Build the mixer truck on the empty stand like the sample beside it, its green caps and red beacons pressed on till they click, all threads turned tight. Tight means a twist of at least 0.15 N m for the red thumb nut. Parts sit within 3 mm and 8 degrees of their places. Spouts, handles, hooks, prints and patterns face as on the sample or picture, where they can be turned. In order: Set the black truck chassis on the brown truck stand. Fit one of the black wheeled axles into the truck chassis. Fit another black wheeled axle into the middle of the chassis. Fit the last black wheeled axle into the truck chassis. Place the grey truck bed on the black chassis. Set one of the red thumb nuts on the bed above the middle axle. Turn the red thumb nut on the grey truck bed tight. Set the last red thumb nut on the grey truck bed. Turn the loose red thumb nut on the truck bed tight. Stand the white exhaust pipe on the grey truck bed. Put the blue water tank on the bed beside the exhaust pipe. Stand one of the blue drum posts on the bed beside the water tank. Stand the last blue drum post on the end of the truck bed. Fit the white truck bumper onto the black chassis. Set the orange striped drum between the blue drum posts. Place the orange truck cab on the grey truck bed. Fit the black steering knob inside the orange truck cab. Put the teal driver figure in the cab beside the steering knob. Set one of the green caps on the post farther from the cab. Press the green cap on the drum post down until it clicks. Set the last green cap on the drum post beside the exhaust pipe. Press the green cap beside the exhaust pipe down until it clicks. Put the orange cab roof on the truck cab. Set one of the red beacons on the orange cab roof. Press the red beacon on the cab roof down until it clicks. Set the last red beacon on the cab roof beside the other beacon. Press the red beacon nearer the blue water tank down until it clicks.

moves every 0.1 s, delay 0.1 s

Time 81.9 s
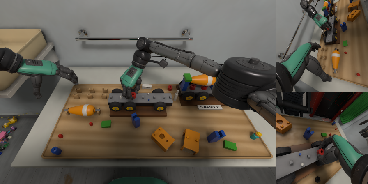C552 R495614337504600499432502426021t515529624i524564625m507566626r490540562l479539556e558552296 L423589324499600500417499445096t515519620i521388620m504387621r488387618l471390598e373538235 E500543

R501500501501516500500t501508498i500496499m500493498r500500497l501501498e521498499
R501500501502530500500r500500497l500500498
R501500502502544499500t501509498i499496499l500500498
R501500501502552500500t501510498i499495499m499492497r500501497l500500498e551494490
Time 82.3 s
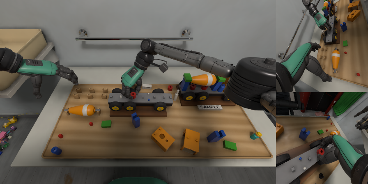C552 R495614337505600499410504456020t516530624i524564625m507566626r490540559l479540554e571551294 L423589324499600500417499445096t515519620i521388620m504387621r488387618l471390598e373538235 E500543

R501500501502553500500t501511498m499491497l500501498
R501499501503550500500t500510497
R500499502502546500500r499501499
R500499501502542501500t499507498i499495499m500493498l500501499
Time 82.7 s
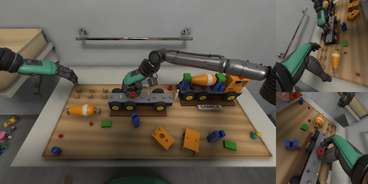C552 R495614337505600499401505516020t516530624i524564625m506566626r490541557l479541552e583547291 L423589324499600500417499445096t515519620i521388620m504387621r488387618l471390598e373537235 E500543

R500500500502541500500t499505499i499496499m500494498r499502499
R501500499502542499500
R500500500502543499500i499497499m500495498r500501500
R500500500502546500500t499505499r500500501l500499501
